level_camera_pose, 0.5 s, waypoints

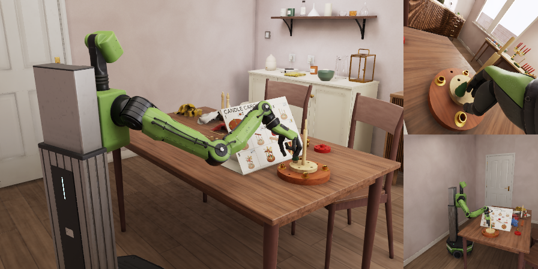R 364 580 1564, 9 100 -2, 92 -9 -39, 26, tips 15 26 124, 24 67 125, 6 67 125, -10 41 66. Base. Camera 672, -1 30 95, 100 2 0
R591645641509600498592491461026t500500500i500500500m500500500r500500500 B500500500

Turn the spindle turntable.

R592645643509600498593491465026t500499500
